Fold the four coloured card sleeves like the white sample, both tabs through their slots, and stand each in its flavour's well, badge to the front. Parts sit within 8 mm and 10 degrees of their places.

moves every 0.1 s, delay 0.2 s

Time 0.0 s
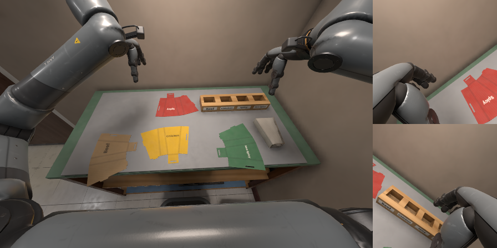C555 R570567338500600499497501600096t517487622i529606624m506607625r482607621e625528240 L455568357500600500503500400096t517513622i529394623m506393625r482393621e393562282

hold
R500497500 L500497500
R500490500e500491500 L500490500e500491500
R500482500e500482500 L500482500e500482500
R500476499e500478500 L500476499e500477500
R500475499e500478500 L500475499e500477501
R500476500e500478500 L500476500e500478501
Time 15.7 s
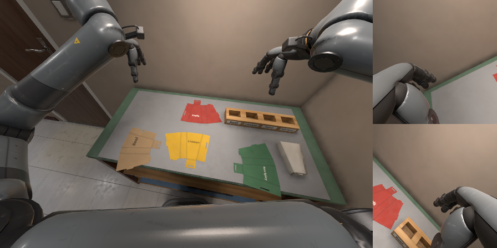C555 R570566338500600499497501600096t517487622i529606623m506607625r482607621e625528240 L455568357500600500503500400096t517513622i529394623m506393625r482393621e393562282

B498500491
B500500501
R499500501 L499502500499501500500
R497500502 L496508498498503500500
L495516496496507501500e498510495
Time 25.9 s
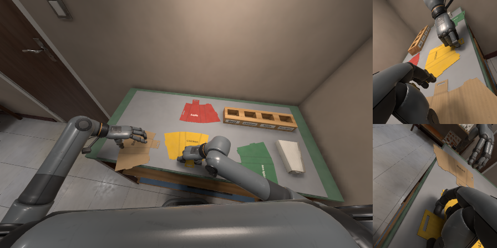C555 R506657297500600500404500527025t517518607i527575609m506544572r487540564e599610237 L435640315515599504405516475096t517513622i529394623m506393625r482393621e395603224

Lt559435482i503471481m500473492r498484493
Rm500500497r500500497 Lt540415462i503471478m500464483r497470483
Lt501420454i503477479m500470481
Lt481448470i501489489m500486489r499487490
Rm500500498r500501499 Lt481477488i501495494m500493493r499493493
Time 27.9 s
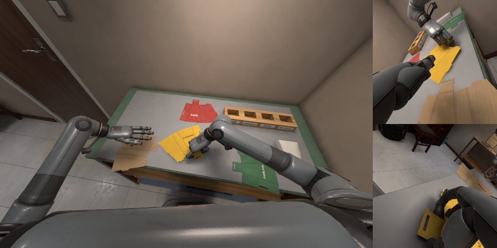C555 R517655307502600496405501469025t517518607i527575609m506544565r487541558e603601259 L435640315515599504405516475027t558397574i533359600m506347601r478355597e394603224

R513500519500472499500
R510500521500472499500 Li500499499
R508500522500473499500 Li500499499
R505500523500473500500
R503500524500473500500 Li500499498
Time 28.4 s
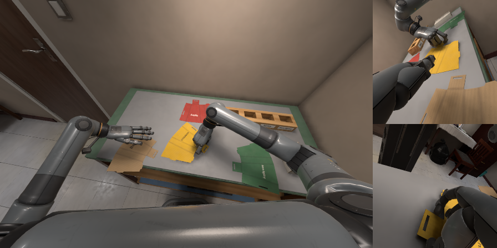C555 R523655317504600497433500425025t517518607i527575609m506544565r487541558e596596275 L435640315515599504405516475027t558397574i533360600m506347601r478355597e394603224

R501499524500472499500
R499499524501472499500e471485528 L501501500i500498497
R496500524501472500500e472478529 L509507500i500499499
R494500523500473500500e470473529 L519515499i500499499
R494500522500474500500e469473525 L528522498i500499498
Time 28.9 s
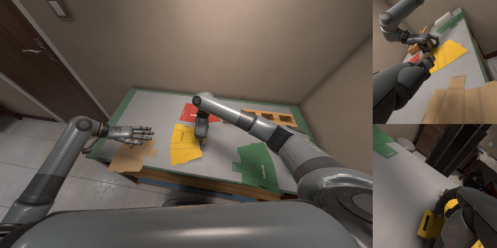C555 R525655330505600499479500402025t517518607i527575609m506544565r487541558e582590291 L436641315515599504405516474027t558397574i533360600m506347601r478355597e395604224

R494500519501476500500e471480518 L533526498i500498498
R494500516501479500500e474488511 L533526497i500497496
R494500512500483500500e477491508 L530523497
R496505507499489502500e485494505 L524518498i500499498
R498510504499495504500e492498502 L517514499i500500499
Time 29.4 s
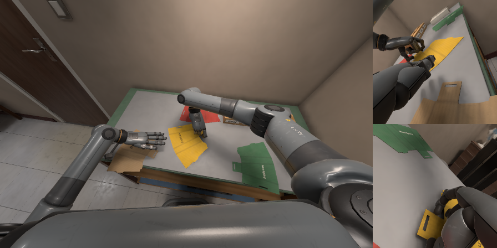C555 R521655341504600501523500403025t517518607i527575609m506544565r487541558e566579302 L452653314515599504405516474027t558397574i533359599m506347601r478355597e400608224

R499508502499498504500 L509507500
R500503500 Li500499499
Li501496495
hold
hold
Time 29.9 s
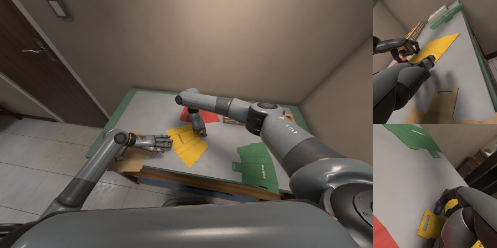C555 R520658343500600500531500405025t517518607i527575608m506544565r487541558e561577304 L458658314516599504405516474026t558397574i533361601m506347601r478355597e403611225

hold
R500500500t500502500i500497500 L506506503
R500498500t500501500i500499500 L511512506
R500496500t500499500i500501500 L510516505
R501494500t500498500i500502500 L506517503
R500490500t500497500i500503501m500500501 L503516500500500501500
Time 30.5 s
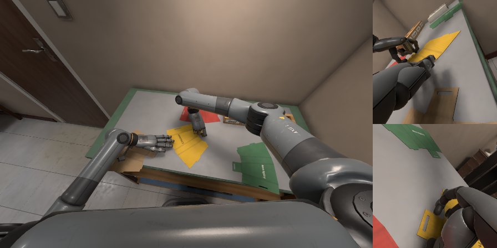C555 R520657343500600500531500405025t517518608i527575609m506544565r487541558e562577304 L460661315516599504405516474027t558397574i533360600m506347601r478355597e405612226

R500486500t500493506i500507507m500499505r500499504 L501516499i500499498r500499499
R501482501m500500506r500499505e507486505 L502514499i500503503r500499499
R501481502500502500500m500500506r500499506e508480506 Li500501501
R501487502500508500500t500498502m500500504r500500505 Li500504503m500506507r500501501
R501496501499515500500m500500503 Li500504503m500507508r500502502
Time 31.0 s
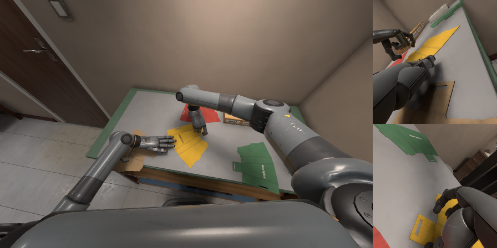C555 R521651343500600500531500405035t517511612i527582615m506543570r487540561e565574306 L462666317520598506405521475031t558397574i534355594m506343596r478353594e407613227

R502501501499522500500 Li499504503r500502501
R502501502500527500500m500500501 L501509499i500502501r500503502
R502501502500530501500 Li499505503r500504503
R502501501499533501500e523501494 Li500502500m500507508r500503504
R502501501499534501500 Li500502500r500503504
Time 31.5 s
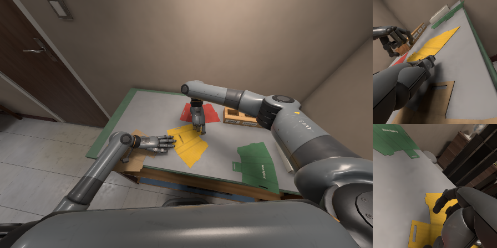C555 R521647343501600501500501400037t517509614i527583616m506544574r487540566e570572305 L462666317521598507406522475031t558397574i534356595m506344597r478354594e407613227

R501500502500534501500e528506488 Li500502499r500504505
R501501502500534501500 Li500502501m500508509
R502501502500534500500 Li500502502m500508510r501504506
R502501501500533500500 Li500502503m500511512r501505506
R502501501500534501500 Li500502504m500511513r501505506
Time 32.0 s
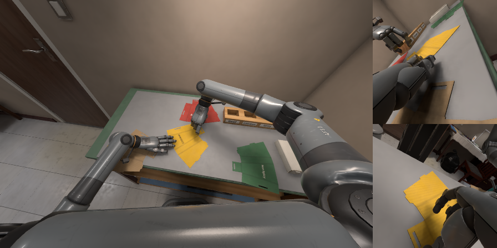C555 R521647343500600500441500420037t517509614i527583616m506544574r487540566e584574300 L462666317520598507406521475031t558397574i534356592m506344597r478354594e407613227

R501501501500534501500e529497482
R501501502500534501500 Li500502504m500511512r501505506
R501501502500534501500 Li500503504m500512513
R502501502500534500500
R502501502500534500500 Li500503504m500513513
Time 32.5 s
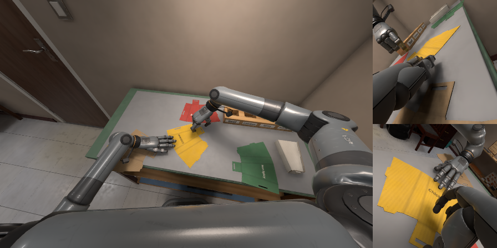C555 R522648343501600500404501470037t517509614i527583616m506544574r487540566e599574291 L462665317520598508406522475030t558397574i533356594m506344598r478355596e407613227

R501502501500534501500 Li499504505m500513513r501505505
R501501501500534501500 Li499504506m500514514
R501501501500534501500 Li499503505
R500501502500534501500 Li500503504
R501501502500534501500 Lm500514514
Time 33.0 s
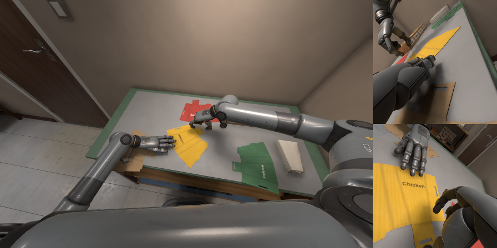C555 R522648344501600500406501533037t517509614i527583616m506544574r487540566e609572282 L462665317521597508406522475029t558397574i533357596m506346600r478356597e407613227

R501501503500534501500 Li500503503
R501501503500533500500
R501501503500529500500 Li500502501
R501501502500524500500
R501501502500518500500 Li500502501
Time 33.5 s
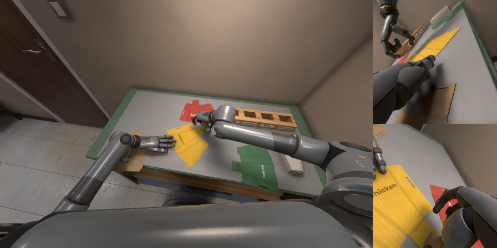C555 R522648344500600500442500582037t517509614i527583616m506544574r487540566e609585272 L462665317521597508406523475028t558397574i533358598m506347601r478357598e407613227

R501502502500512499500 Li500502500m500514513
R501502502500506499500 Lr500503503
R500501502500502500500 Li500502500
Lm500514514r500503503
R500501501 Li500500499
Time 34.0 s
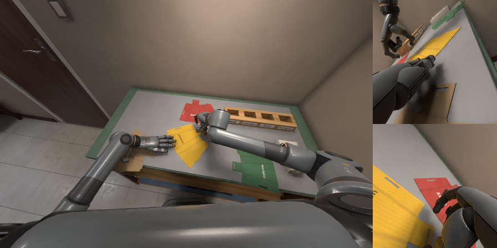C555 R523648344500600500469500595037t517509614i527583616m506544574r487540566e605593270 L462665317521597508406523475028t558397574i533358596m506347601r478357598e407613227

Li500499499m500515515
Re495511493 Li500502503r500503504
Re488524484
Re482531479 Li499503504
Re478532477 Li500501502m500516515
R501501502e475530477 Lm500516515r500503503
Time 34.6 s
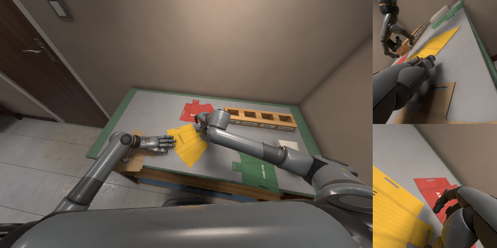C555 R523647344500600500469500595037t517509614i527583616m506544574r487540566e603598266 L462665317521597508406522475029t558397574i533357595m506346600r478356597e407613227

Re472528478 Li500502503
R501502502e470526479 Li499503504m500517515
Re479516486 Lm500517516r500502503
hold
Lr500502502
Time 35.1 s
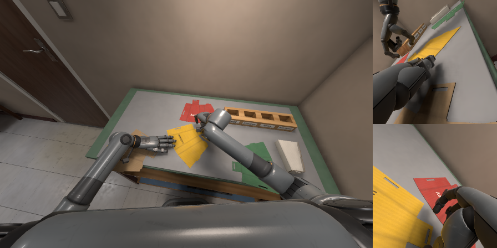C555 R523647344500600500469500595037t517509614i527583616m506544574r487540566e589613254 L462665317521597508406523475029t558397574i533357596m506346600r478357598e407613227

Lm500517516r500502502
Lr500501501
R497501501t500503496i500497496 Lm500518516
R486503501t500505494i500495494 Lr500501501
R473506501499501500500t500505495i500495495 Lr500502502
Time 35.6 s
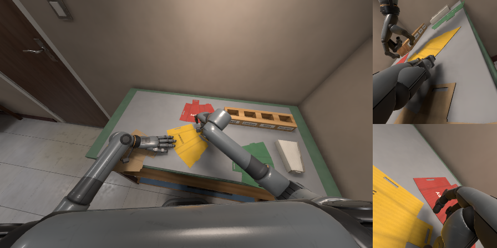C555 R523648344500600500469500595037t517509614i527583616m506544574r487540566e587615253 L462665317521597508406523475029t558397574i533357597m506346601r478356598e407613227

R461508500498500499500t500502500i500498500
R453509500t500507499i499494498m500500498r500500498 Li500502502r500501501
R447509500499500500500t500501499i500499499m500500501r500500501
R447510500499500500500t501504498i500496498m500500499r500500499 Lm500518516
R454510500499500500500t500498499i500503500m500500501r500500501 Lr500501500
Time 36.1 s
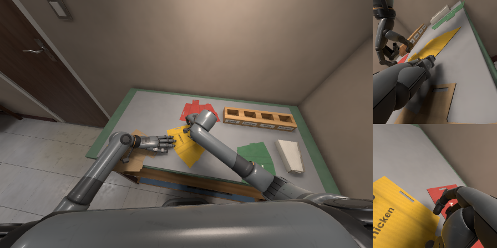C555 R507651343501600499469502595027t517516610i527576610m506544574r487540566e576617258 L462665317521597508406523475028t558397574i533358597m506347601r478356598e407613227

R463511500499500500500e480496516
R478513501e494494516 Lm500518517
R491514501e500496508 Lr500502502
R498510498
R501504497 Lm500519517
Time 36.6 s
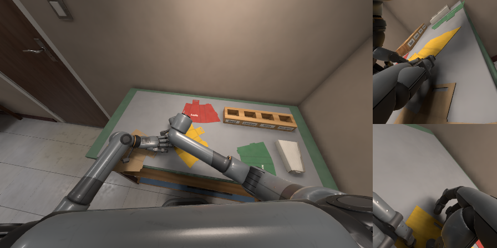C555 R485656343502600497469503595027t517516608i527577609m506543575r487540566e563616267 L462665317521597508406523475029t558397574i533357596m506346600r478356597e407613227

R502503495
R503503495t500499500 Lr500502502
R503503496i500499500 Lm500519517
R503502496i500497500
Ri499495500 Lr500501502
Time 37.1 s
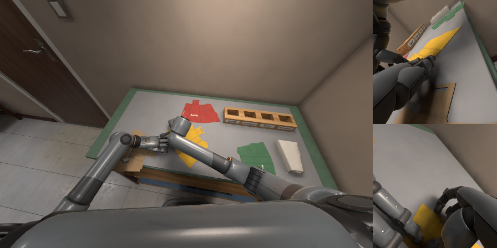C555 R485658341501600498469502595029t517516608i527579609m506543575r487540566e564617266 L462665317521597508406523475028t558397574i533358597m506347601r478357597e407613227

R502501498
R502499498i499492499 Lr500502503
R502497498i499491498 Lm500520517r500500501
R502494498i499489498 Li500501502
R502491497i499488497e497503495 Lr500499500
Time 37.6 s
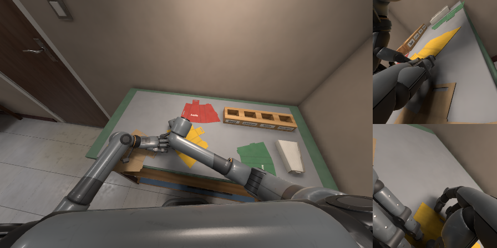C555 R485657340501600498469503595031t517516608i527582610m506543575r487540566e565617265 L462665317522597508406523475028t558397574i533358597m506347601r478357598e407613227

R503489494i499487497 Lr500503503
R505489491 Li500501501m500520518r501504504
R506491487i499487496 Li500502502r500500499
R507494483i499488497 Li500501501
R508498481
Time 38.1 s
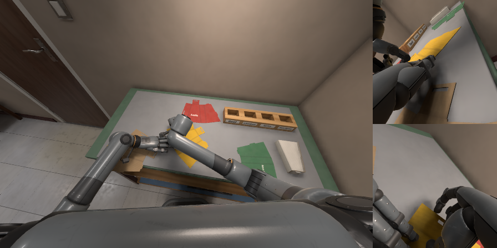C555 R486651339500600498469502595029t517516608i527580609m506543575r487540566e564618263 L462665317522597508406523475028t558397574i533357597m506347601r478357599e407613227

R508501482i500497501 Lr500498497
R507502486i500500501 Li500500499
R505504488i500502501 Li500500499r500498497
R504506490i500503501 Li500500499r500498496
R503508492i500502501 Li500500498m500519517r500498496
